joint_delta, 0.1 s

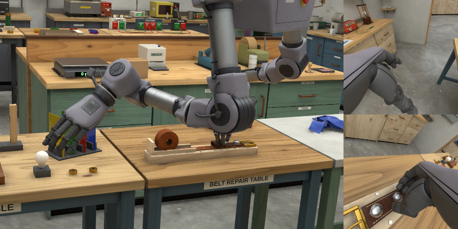R joints 1 31 70 69 -84 -110, 320 -413 61, 1 0 -100, -4 100 0, 30, tips 14 24 124, 22 69 125, 5 69 125, -11 40 66, -27 37 60. L joints -23 6 119 -38 -80 115, 328 412 247, 48 9 -87, 17 -98 0, 96, tips 15 12 123, 26 -105 124, 5 -106 125, -16 -106 122, -40 -102 103. Torso joints 723. Base. Camera -664 1325 682, 56 -79 -26, -80 -59 6

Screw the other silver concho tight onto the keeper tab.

R504497497494495500501t500500500i500500500m500500500r500501499l500500500 L500501500501500500500
